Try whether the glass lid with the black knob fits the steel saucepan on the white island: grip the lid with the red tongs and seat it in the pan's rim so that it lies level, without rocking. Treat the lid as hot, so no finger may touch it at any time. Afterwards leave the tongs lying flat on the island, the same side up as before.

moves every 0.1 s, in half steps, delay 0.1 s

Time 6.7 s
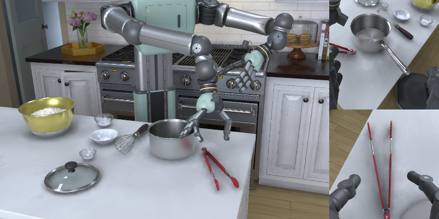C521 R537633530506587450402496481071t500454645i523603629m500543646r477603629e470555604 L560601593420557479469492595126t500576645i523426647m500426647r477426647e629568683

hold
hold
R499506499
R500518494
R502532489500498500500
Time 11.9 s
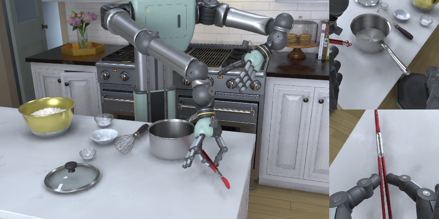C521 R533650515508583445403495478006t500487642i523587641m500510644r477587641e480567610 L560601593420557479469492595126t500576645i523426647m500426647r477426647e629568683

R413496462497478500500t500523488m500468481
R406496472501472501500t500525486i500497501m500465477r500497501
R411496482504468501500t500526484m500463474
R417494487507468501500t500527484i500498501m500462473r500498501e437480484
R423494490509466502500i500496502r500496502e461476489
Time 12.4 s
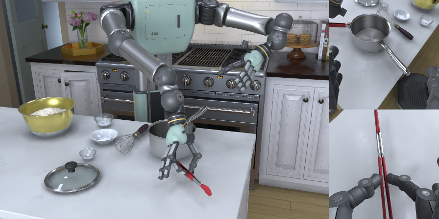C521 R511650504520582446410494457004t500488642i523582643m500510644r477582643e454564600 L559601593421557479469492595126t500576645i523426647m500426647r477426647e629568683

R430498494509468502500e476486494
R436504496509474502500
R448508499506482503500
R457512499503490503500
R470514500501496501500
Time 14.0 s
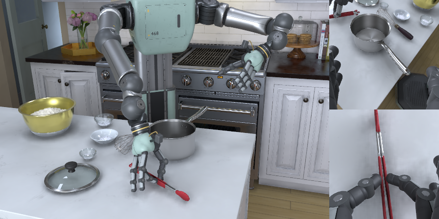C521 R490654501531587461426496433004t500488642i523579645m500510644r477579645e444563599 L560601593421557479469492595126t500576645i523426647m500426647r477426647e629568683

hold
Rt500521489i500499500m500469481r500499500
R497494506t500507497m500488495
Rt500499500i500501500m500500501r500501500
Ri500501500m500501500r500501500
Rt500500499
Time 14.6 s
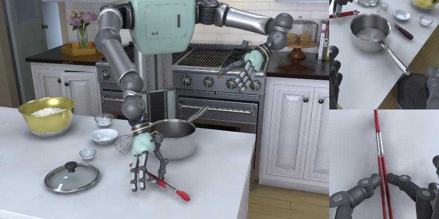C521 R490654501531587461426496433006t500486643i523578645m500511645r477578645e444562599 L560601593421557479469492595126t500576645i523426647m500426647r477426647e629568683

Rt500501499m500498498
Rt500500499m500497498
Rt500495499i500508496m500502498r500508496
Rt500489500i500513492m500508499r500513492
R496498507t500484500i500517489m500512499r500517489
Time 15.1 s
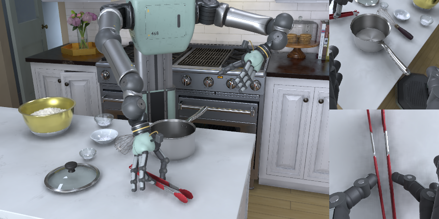C521 R490654501531587461426496433022t500480644i523580644m500520646r477580644e444562599 L560601593421557479469492595126t500576645i523426647m500426647r477426647e629568683

R489498515501500501500t500482500i500515489m500514499r500515489
R480498522506500503500t500485500i500511492m500511499r500511492
R471498533507500504500t500495501i500507494m500505501r500507494
R463498542509500505500t500502501m500499501
R460498545510500507500i500502498r500502498
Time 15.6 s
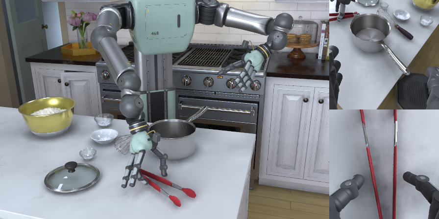C521 R487654505529588463426497433059t500460644i523600631m500537646r477600631e439559598 L560601593420557479469492595126t500576645i523426647m500426647r477426647e629568683

R461498540510500507500t500504500
R468498536510500504500
R479498527507500504500
R489500515
R495498506
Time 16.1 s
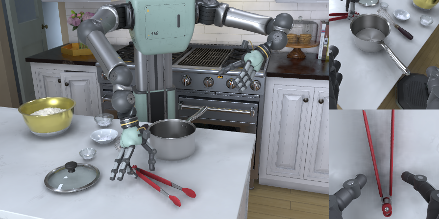C521 R478654515525592471426499433052t500464645i523603629m500534646r477603629e429554598 L560601593421557479469492595126t500576645i523426647m500426647r477426647e629568683

hold
hold
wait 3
R500498500
hold
hold
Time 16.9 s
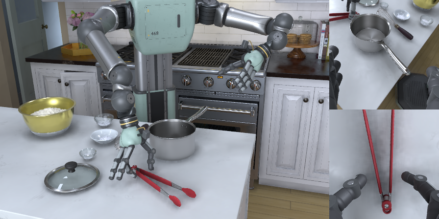C521 R477654515524593471426499433052t500464645i523603629m500534646r477603629e429554598 L560601593421557479469492595126t500576645i523426647m500426647r477426647e629568683

R499498504
hold
R497500506t500503500m500497500
R495506509500498500500t500505500m500495500
R495512509
R495512506500498500500t500505500m500495500
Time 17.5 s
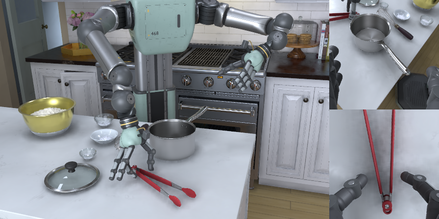C521 R477655516525593472426499432048t500466645i523603629m500532646r477603629e429554599 L560601593421557479469492595126t500576645i523426647m500426647r477426647e629568683

R497508503t500507499i500498502m500489498r500498502
Rt500501500i500500501m500499500r500500501
R499500504t500504499m500495499
Rt500499500m500503501
Rt500499501
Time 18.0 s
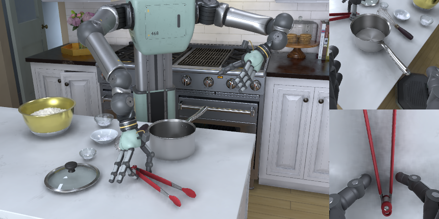C521 R477657516525593472427499432036t500471644i523603629m500525646r477603629e429555599 L560601593421557479469492595126t500576645i523426647m500426647r477426647e629568683

R497502503i500502498m500503501r500502498
R497506503i500502498r500502498
R499508504
R500510503
Rt500498501
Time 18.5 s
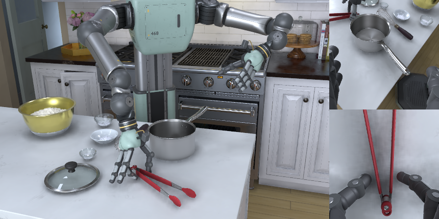C521 R477657516525593472427499432038t500472645i523601631m500527647r477601631e429555599 L560601593421557479469493595126t500576645i523426647m500426647r477426647e629568683

hold
Rr500503497
R497502503t500502501i500502498m500496500r500502498
R497492503t500504500m500495500
R497488503t500505500m500495500
Rt500505500m500495500
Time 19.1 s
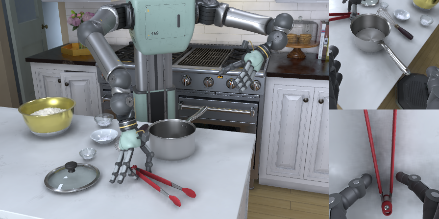C521 R477656516525593472427499432034t500473645i523600631m500524647r477600631e429555599 L560601593421557479469492595126t500576645i523426647m500426647r477426647e629568683

R499492504t500505500m500495500
Rt500505500m500495500
Rt500505500m500495500
Rt500505500m500495500
Rt500504499m500493498
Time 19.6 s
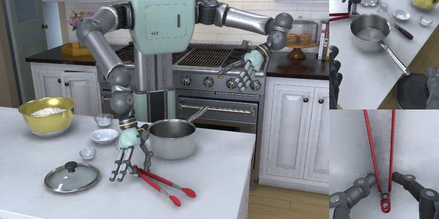C521 R477655516525593472427499432021t500480645i523600632m500518647r477600631e428554599 L560601593421557479469492595126t500576645i523426647m500426647r477426647e629568683

Rt500511495i500499500m500482492r500499500
Rt500518492i500496503m500472486r500496503
R501490501t500519491i500494505m500470484r500494505
R506472500t500519492i500495504m500472486r500495504
R513448498i500497502m500475488r500497502
R520426496500504500500i500497502m500477488r500497502
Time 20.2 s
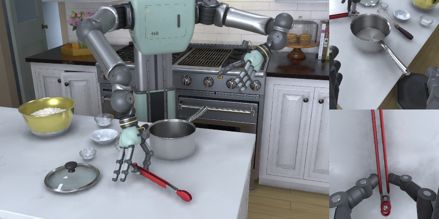C521 R477653516525593472427499432009t500485643i523593638m500511644r477593638e428553599 L560601593421557479469492595126t500576645i523426647m500426647r477426647e629568683

R528412493500506500500
R530412487500508500500i500497502r500497502
R529424486500510500500
R523444489500508500500
R514468494499506499500
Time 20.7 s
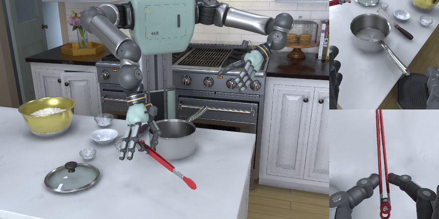C521 R485632512523593471423499436008t500486643i523588640m500511645r477588640e434542598 L560601593421557479469492595126t500576645i523426647m500426647r477426647e629568683

R504486498
hold
hold
hold
Rt500511496i500499500m500482492r500499500
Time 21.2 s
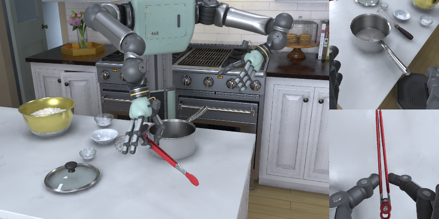C521 R487628511522593470421499438008t500486643i523588641m500511645r477588641e436540599 L560601593421557479469492595126t500576645i523426647m500426647r477426647e629568683

Rt500508497m500486494
R499496501497500497500t500507498i500498501m500489496r500498501
R500492500493500493500t500506498i500496502m500490496r500496502
R501488499488502489500t500506498i500495502m500490496r500495502
R503488497484502488500t500506498m500490496
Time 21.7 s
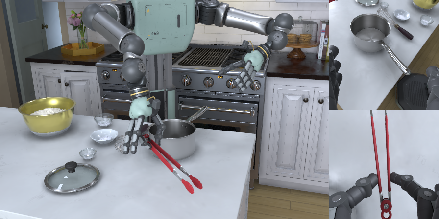C521 R487627510524591468421499438014t500483645i523585642m500515647r477585642e434540599 L560601593420557479469492595126t500576645i523426647m500426647r477426647e629568683

R507484495478502483500t500506498i500496502m500490496r500496502
R511480491475502480500t500506498i500496502r500496502
R515474486473504479500t500506498i500497501m500490497r500497501
R522466479473506479500t500506498i500499500r500499500
R532454467473506479500
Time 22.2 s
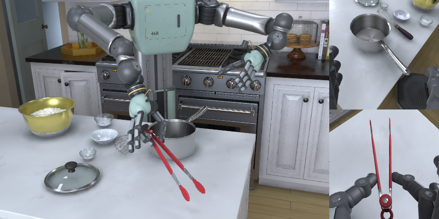C521 R490622507536578450419499441018t500481645i523578645m500517647r477578645e419542601 L560601593421557479469492595126t500576645i523426647m500426647r477426647e629568683

R542440457474508482500t500506498i500502499r500502499
R539426457477508484500
R528416463479508487500t500505498i500502499m500490496r500502499
R493410481485510489500i500502499r500502499
R457412499490512493500
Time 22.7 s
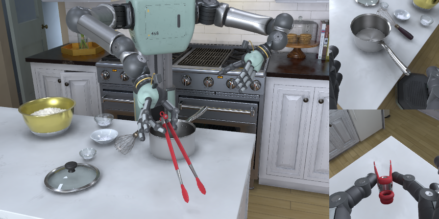C521 R500605495543559431415500447019t500481645i523579644m500518647r477579644e419542600 L560601593421557479469492595126t500576645i523426647m500426647r477426647e629568683

R427430518494512497500t500506498
R414446527499512499500
R407462529499512499500
R404474529500512500500
R402486531500514500500
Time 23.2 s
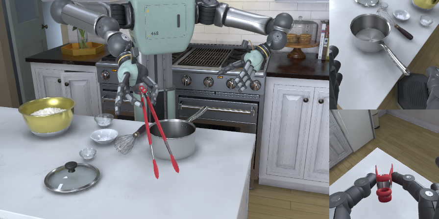C521 R481588499536554424410500457019t500481645i523581643m500517647r477581643e402535608 L559601593421557479469492595126t500576645i523426647m500426647r477426647e629568683

R402490531500514500500
R401494532500514500500
R401494532500514500500
R401498532500512500500
R402496531500512500500
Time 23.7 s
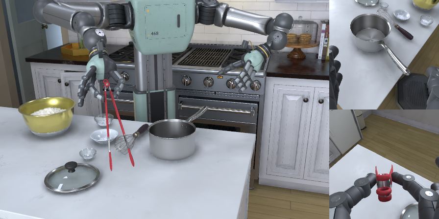C521 R454585507525554420405500470019t500481645i523581643m500517647r477581643e383536620 L559601593421557479469492595126t500576645i523426647m500426647r477426647e629568683

R405496531500514500500
R411496530500512500500
R423496525500510500500
R437496522500510500500
R456498517500508500500
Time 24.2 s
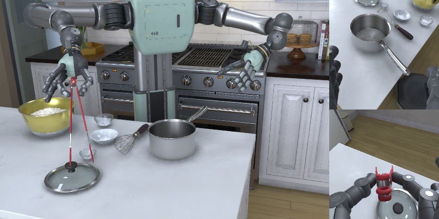C521 R428585514516554417402500480019t500481645i523581643m500517647r477581643e369541633 L559601593421557479469492595126t500576645i523426647m500426647r477426647e629568683

R471498511
R486496506500502500500
hold
hold
hold
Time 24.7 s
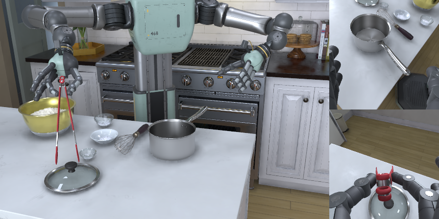C521 R421585516513554417401500484019t500481645i523581643m500517647r477581643e366543637 L559601593421557479469492595126t500576645i523426647m500426647r477426647e629568683

hold
hold
R502496504
R503496505
hold
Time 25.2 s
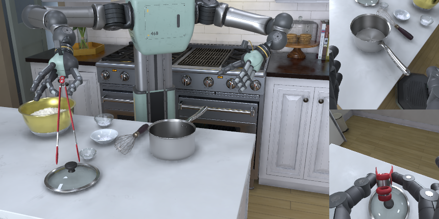C521 R421585516513554417401500484019t500481645i523581643m500517647r477581643e366543637 L559601593421557479469492595126t500576645i523426647m500426647r477426647e629568683

hold
hold
R500502503t500505498i500502499m500492497r500502499
R499510501i500504498m500493498r500504498
R499516501i500505498m500494498r500505498
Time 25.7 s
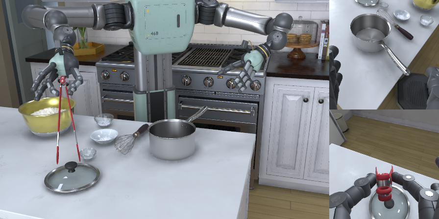C521 R421585517513554417401500484019t500481645i523581643m500517647r477581643e366543637 L559601593421557479469492595126t500576645i523426647m500426647r477426647e629568683

R499518501t500504499i500506497r500506497
R499516501i500505497r500505497
R499510501i500504497m500494498r500504497
R499504504i500504498r500504498
Ri500503498r500503498
